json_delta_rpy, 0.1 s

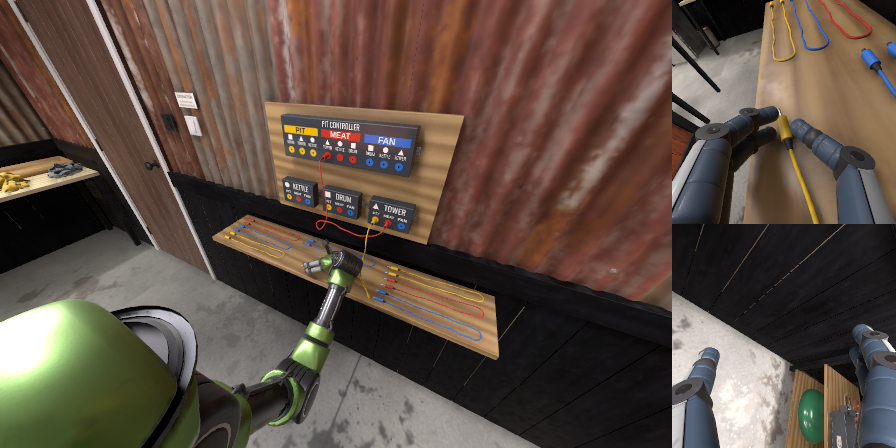R 383 -244 738, 85 -24 -47, 23 -63 74, 126, tips 0 -75 146, 12 74 147, -12 74 147. L 632 430 878, -7 87 -49, 94 -10 -32, 12, tips 0 15 145, 12 -14 147, -12 -14 147. Base. Head 27 34. Camera 110 41 1515, 73 38 -57, 46 -89 0

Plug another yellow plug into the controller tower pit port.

{"left": {"position": {"x": -6.7, "y": -2.0, "z": 0.0}, "rotation": {"roll": 0.3, "pitch": -1.3, "yaw": 1.1}, "grip": 0.10}}
